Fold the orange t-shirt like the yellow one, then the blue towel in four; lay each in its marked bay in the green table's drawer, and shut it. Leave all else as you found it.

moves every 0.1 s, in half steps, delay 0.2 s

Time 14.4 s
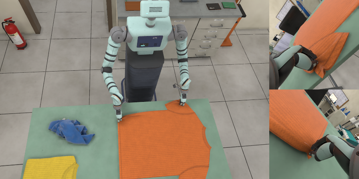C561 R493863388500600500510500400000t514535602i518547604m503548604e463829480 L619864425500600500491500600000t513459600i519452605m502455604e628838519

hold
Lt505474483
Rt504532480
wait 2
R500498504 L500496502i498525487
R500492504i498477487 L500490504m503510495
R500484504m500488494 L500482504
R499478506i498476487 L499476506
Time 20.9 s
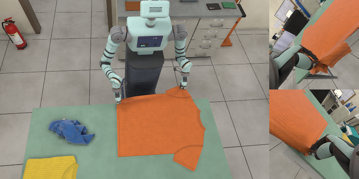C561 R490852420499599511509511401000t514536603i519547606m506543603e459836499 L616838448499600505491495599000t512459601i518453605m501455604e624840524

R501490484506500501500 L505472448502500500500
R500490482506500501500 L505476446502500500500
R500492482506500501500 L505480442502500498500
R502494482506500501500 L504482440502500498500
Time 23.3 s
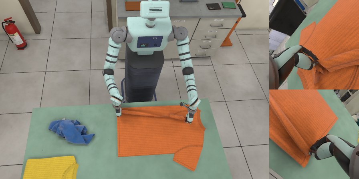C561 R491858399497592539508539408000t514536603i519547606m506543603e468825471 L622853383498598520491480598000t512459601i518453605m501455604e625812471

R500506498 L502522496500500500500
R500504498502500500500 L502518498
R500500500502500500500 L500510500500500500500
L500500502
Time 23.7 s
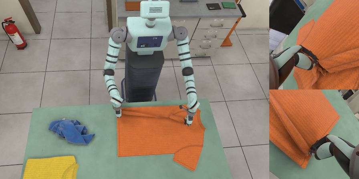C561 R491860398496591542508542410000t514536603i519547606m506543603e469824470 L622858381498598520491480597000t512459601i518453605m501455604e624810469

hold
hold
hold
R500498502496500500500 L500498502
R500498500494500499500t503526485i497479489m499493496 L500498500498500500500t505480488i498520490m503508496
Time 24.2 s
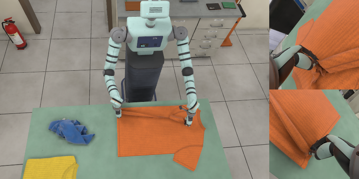C561 R491860398496591542508542410000t514536603i519547606m506543603e469824470 L622859381498598520491480597000t512459601i518453605m501455604e624810469

R500496500490500499500t500509496i498491496m499500500 L500498500496500500500t503496498i499508497m503501499
R500496500488500499500t498496500i499500499m499504501 L500498500494500499500t501509503i499500500m502497501
R500498500488500499500t498489501i499506500m499511502 L500498500494500499500t500516503i499494500m501492501
R500496500486500499500t498492501i499502499m498508502 L500498498492500499500t501514503i499498500m501496500
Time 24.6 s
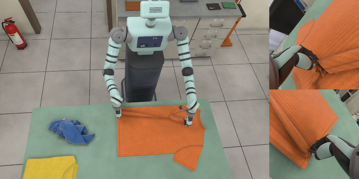C561 R491860397497593536509536407000t514535603i518548606m505543604e467825472 L622859381498598518491482598000t512460602i518452605m503453605e624811470

R502496500486500499500t499488501i499507500m498510501 L500498498492500499500t501515502i500492500m501492500
R500498500486500499500t500496501i500502500m499503500 L500498500494500499500t500504501i500498500m500498500
R500498500486500499500t500493500i500507500m500507500 L500500500494500499500t500506500i500493500m500493500
R500498500488500499500t500499500i500502500m500502500 L500500500494500499500t500500499i500498500m500498500
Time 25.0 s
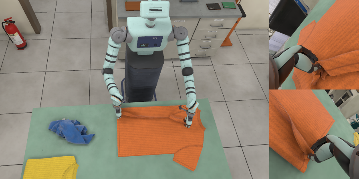C561 R491860397498597526509526404017t512524604i517554605m503554605e465827476 L622860380499599513491487599018t513477605i518446605m504446605e625812471

R500498500490500499500t500494500i500506500m500506500 L500498500496500500500t500505500i500494500m500494500
R500498498492500499500t500498500i500502500m500501500 L500496500496500500500t500501500i500499500m500499500
R501498492492500499500t500496500i500504500m500504500 L500496496494500499500t500505500i500496500m500496500
R501498486492500499500t500498500i500502500m500501500 L501498492492500499500t500502500i500498500m500498500
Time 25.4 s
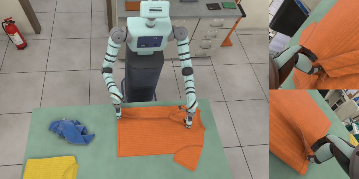C561 R491860396498598518509518402026t512520605i518558605m503559605e464829478 L622860379499600509491491599025t513479605i518442605m504442605e625813472

R502496480492500499500t500497500i500503500m500503500 L501498488492500499500t500503500i500497500m500497500
R502496476492500499500 L501496488490500499500t500502500
R502498474490500499500t500498500i500502500m500502500 L501496486488500499500t500502500i500498500m500498500
R503498472488500499500t500498500i500502500m500502500 L501496484488500499500t500502500i500498500m500498500
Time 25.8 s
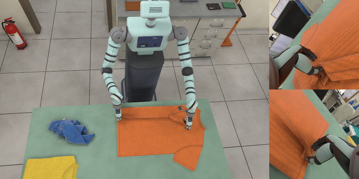C561 R492861391499599512509512401031t512518604i518561605m503561605e464828477 L622860376500600503491497600030t513482605i518439605m504439605e625813471

R503496472488500499500 L500496484488500499500
R503496470488500499500 L500496484486500499500t500502500i500498500m500498500
R503494468490500499500i500501500m500501500 L500496482484500499500i500499500m500499500
R503490470492500499500 L502494482486500499500
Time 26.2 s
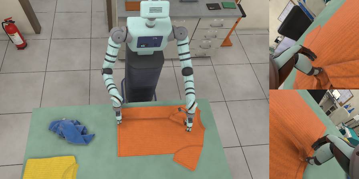C561 R492861384500600504509504400035t512516604i518563605m503563605e465826474 L623860371501600493491507599034t512484604i518437605m504437605e624812471

R505480470 L500484480488500499500
R505470470 L500472480490500499500
R502466474498500500500 L497462488494500499500
R502466480 L496458496496500500500
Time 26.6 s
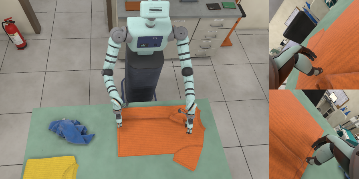C561 R493857376500600501509501400035t512516604i518564605m503564605e467823468 L623857366502599484491516598035t512485604i518437605m504436605e624811469

R500466484 L495460506
R499464486 L493462511
R499466488 L493466515
R497466490 L492468519
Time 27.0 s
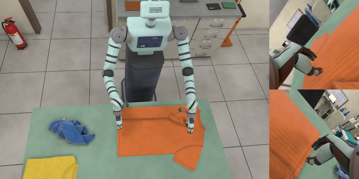C561 R493850372500600500509500400035t512516604i518564605m503564605e468819464 L622849366502598483491517598036t512485604i518437605m504436605e625811470

R497466494 L492472523
R496468496 L492474525
R496472498 L491476527
R498476500 L492480523
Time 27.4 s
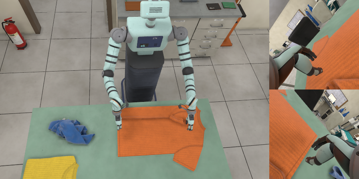C561 R493844369500600500509500400035t512516604i518564605m503564605e468816461 L620843370502598483491517598036t512485604i518437605m504436605e626815473

L495488514
R500494502
hold
hold
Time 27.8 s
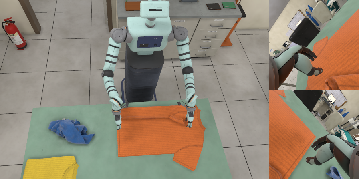C561 R493841369500600500509500400035t512516604i518564605m503564605e468815460 L619841373502598483491517598036t512485604i518437605m504436605e627816475

L503500514498500502500t500499500i500501500
L504502524496500502500t500497500i500503500m500503500
L505504531494500499500t501495500m500502500
R500496502 L505508535492500499500t501486497i500508498m500505499
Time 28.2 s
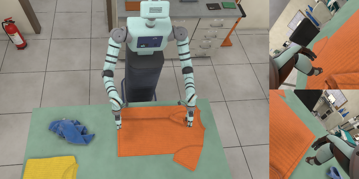C561 R493841369500600500509500400035t512516604i518564605m503564605e468815460 L619841375501598481491519598034t512484604i518438605m504437605e628819478

L504512539492500499500t500497500i500503500m500504500
L504514539492500499500t500492498i500506499m500504499
L506518539490500499500t499503501i500499501m500501500
L506520541490500499500t500499501i500503501m500504501
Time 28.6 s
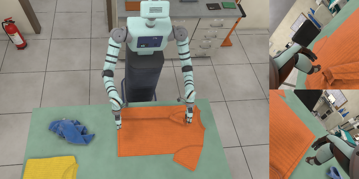C561 R492841369500600500509500400035t512516604i518564605m503564605e468815460 L620844383502597475491525596021t513476604i518443605m504442605e630825487

L504522543490500499500i500503501m500504501
L502524540490500499500t500498500i500505500m500504500
L502524538492500499500t500496500i500506500m500506500
L502526538494500499500t500496500i500506500m500506500
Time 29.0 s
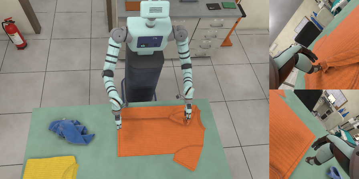C561 R492841369500600500509500400035t512516604i518564605m503564605e468815460 L621850392503595468491533594017t513475604i518447606m504446606e631831499

L503528536494500499500i500505500
L501530530t500496500i500506499m500506499
L500526516498500500500t500496500i500506500m500506500
L500522504498500500500t500496500i500505500m500505500
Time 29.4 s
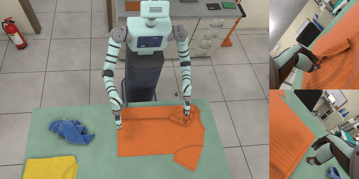C561 R492841369500600500509500400035t512516604i518564605m503564605e468815460 L622856399504593464491537593006t513471604i518453606m504452605e631835508

L499518492t500496500i500504500m500504500
L500512482t500496500
L500504480t500495500
L500500484t500493498i499507498m500503499
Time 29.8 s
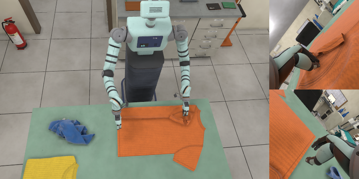C561 R492841369500600500509500400035t512516604i518564605m503564605e468815460 L622861397504593463491537592000t513467605i518457606m504457605e630835508

L498496484t502479490i498517492m500508496
L498496482t505467480i497526485m501513493
L498496478t506464476i496526483m501513492
L500496478t507467478i496525484m502511493
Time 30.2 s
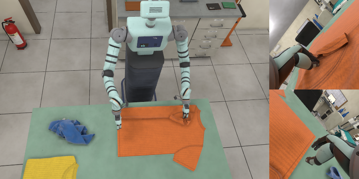C561 R493841369500600500509500400035t512516604i518564605m503564605e468815460 L621861393504593463491537592000t511462603i518460605m503461604e630834503

L498496476t507470479
L498496474502500500500i496521486
L499490470504500500500
L497488470504500500500t507470480
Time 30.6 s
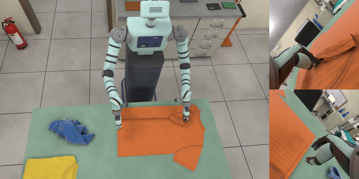C561 R492841369500600500509500400035t512516604i518564605m503564605e468815460 L621861387503593464491536593000t511459602i518464603m503461604e629831497

L497488470506500501500
L497486468506500501500
L499490468504500500500
L499494466504500500500m501512493
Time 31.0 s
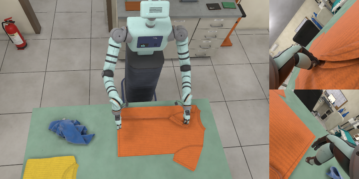C561 R492841369500600500509500400035t512516604i518564605m503564605e468815460 L621860379503595468491532594000t511459602i518464603m503461604e628827489

L497498466
L497500466
L497500464500500500500m501512493
L497500464502500500500
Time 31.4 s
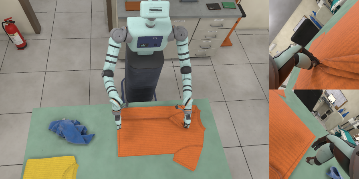C561 R492841369500600500509500400035t512516604i518564605m503564605e468815460 L620860371503595470491530595000t511460602i518464603m504461604e625821480

L499500464506500501500
L499500466506500501500
L500490474504500498500
L501478484t506472482i496520487m501511494
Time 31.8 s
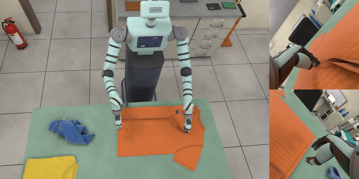C561 R492841369500600500509500400035t512516604i518564605m503564605e468815460 L620861362502596473491527596000t511459602i518464603m503461604e621811469

L501468492502500500500t506473483i496519488
L500464498t506472482i496520487
L502464502504500500500t505479489i497514492m501507496
L501468506506500501500t503493498i499503498m500500499
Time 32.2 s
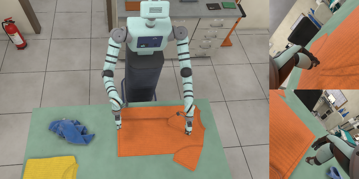C561 R492841369500600500509500400035t512516604i518564605m503564605e468815460 L620856359502597475491525596000t511460602i518463603m504461605e620807466

L497470512506500501500t501510501i501488502m499489501
L497474514506500501500t500506501i502493502m500495501
L499476516506500501500t500512501i502490502m499492501
L498476518504500500500t500507501i501495501m500497501
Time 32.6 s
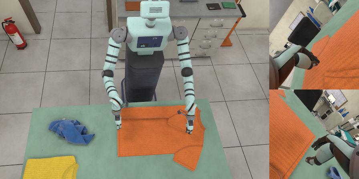C561 R492841369500600500509500400035t512516604i518564605m503564605e468815460 L620850361502598479491521597000t511463603i519456605m502455605e622808466

L498480518504500500500t501508501i500493500m501494500e512502505
L499484516i499496500
L499488512502500500500
Lt501501500i499499500
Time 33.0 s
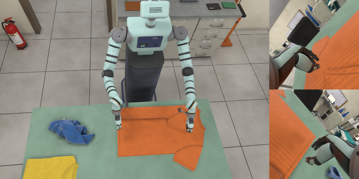C561 R492841369500600500509500400035t512516604i518564605m503564605e468815460 L620846364502598482491518598010t511472604i520449606m503449606e624809468

hold
Li499500499
hold
B506500500
B515500500
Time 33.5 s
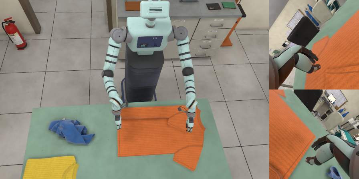C561 R492841369500600500509500400035t512516604i518564605m503564605e468815460 L620846364502598483491517598012t512473604i518448605m503448605e625810469

B526500500
B536500500
B543500500
B550499500
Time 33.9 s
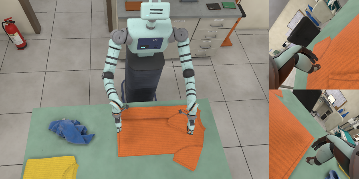C561 R493840359500600500509500400035t512516604i518564605m503564605e469815449 L621845354502598482491518598012t512473604i518448605m503448605e625809457

B555499500
B557500500
B557500500
B555499500
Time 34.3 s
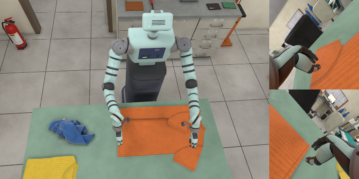C561 R496841334500600500509500400035t512516604i518564605m503564605e471815426 L623846330502598483491517598012t512473604i518448605m503448605e628809434

B550499500
B545500500
B537500500
B527500500
